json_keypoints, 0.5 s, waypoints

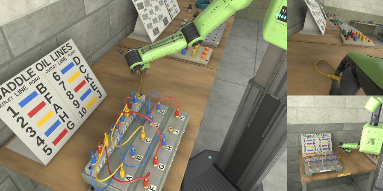R 298 -550 20, 7 -41 -91, -97 -22 3, 3, tips 17 34 106, 18 59 108, 6 44 64, -10 42 56. Base. Camera 810 293 706, -42 -63 -65, -84 54 3
{"arm": {"points": [289.8, -501.0, 129.7, 308.9, -547.2, 20.0, 286.8, -552.3, 20.7], "thumb": [17.3, 33.7, 105.8], "index": [18.2, 58.6, 107.8], "middle": [6.5, 44.1, 63.9], "ring": [-10.1, 41.9, 56.4]}, "base": [0.0, 0.0, 0.000]}

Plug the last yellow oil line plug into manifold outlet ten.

{"arm": {"points": [271.9, -521.6, 141.1, 310.4, -550.4, 30.7, 295.5, -563.8, 30.9], "thumb": [17.9, 35.6, 105.3], "index": [19.2, 55.6, 106.8], "middle": [6.5, 44.5, 65.9], "ring": [-10.1, 42.2, 58.4]}}
